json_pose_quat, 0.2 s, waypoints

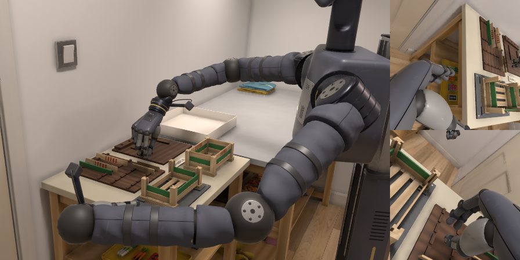R 580 -89 99, 9 5 -99, 38 92 8, 13, tips 15 33 124, 24 61 126, 7 61 125, -10 41 64, -21 39 58. L 567 279 112, -50 -83 -26, -81 33 49, 96, tips 15 12 123, 21 -106 124, 4 -106 125, -13 -107 122, -28 -104 102. Camera 314 1068 609, 9 -94 -34, -99 -11 4
{"right": {"position": [0.580, -0.089, 0.099], "rotation": [0.042, 0.193, 0.980, 0.033], "gripper": 0.013, "thumb": [0.015, 0.033, 0.124], "index": [0.024, 0.061, 0.126], "middle": [0.007, 0.061, 0.125], "ring": [-0.010, 0.041, 0.064], "little": [-0.021, 0.039, 0.058]}, "left": {"position": [0.567, 0.279, 0.112], "rotation": [0.589, 0.558, -0.564, 0.151], "gripper": 0.096, "thumb": [0.015, 0.012, 0.123], "index": [0.021, -0.106, 0.124], "middle": [0.004, -0.106, 0.125], "ring": [-0.013, -0.107, 0.122], "little": [-0.028, -0.104, 0.102]}}

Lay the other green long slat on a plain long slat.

{"right": {"position": [0.635, -0.093, 0.085], "rotation": [0.063, 0.192, 0.979, 0.031], "ring": [-0.010, 0.040, 0.065], "little": [-0.021, 0.039, 0.059]}}
